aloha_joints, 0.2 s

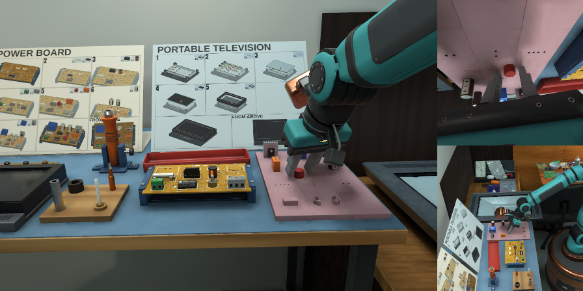R joints -5 -8 125 3 33 -4, 642 58 20, 49 7 -87, -14 99 0, 32. Camera 59 294 283, 94 -12 -33, -13 -99 -2
[-0.091, -0.139, 2.182, 0.044, 0.578, -0.077, 0.29]

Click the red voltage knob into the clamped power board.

[-0.092, -0.139, 2.183, 0.042, 0.578, -0.075, 0.10]
